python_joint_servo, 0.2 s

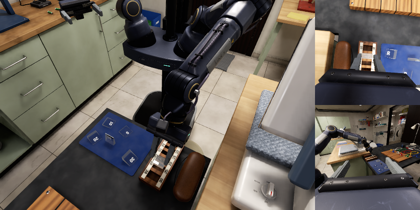R joints 35 -1 -2 126 70 81 43, 373 -207 290, 51 86 -7, 86 -51 1, 110. L joints 17 51 26 70 -52 42 16, 696 237 80, 47 -6 -88, -13 -99 0, 36. Torso joints 522. Camera 924 328 584, -61 -26 -75, -39 92 -1
right.servo_j([0.616, -0.010, -0.042, 2.207, 1.222, 1.421, 0.755])
right.gripper.move(0.110)
left.servo_j([0.291, 0.891, 0.457, 1.213, -0.905, 0.728, 0.286])
left.gripper.move(0.036)
torso.move(0.522)

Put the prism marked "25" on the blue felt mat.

left.servo_j([0.251, 0.900, 0.438, 1.214, -0.915, 0.725, 0.326])
left.gripper.move(0.000)
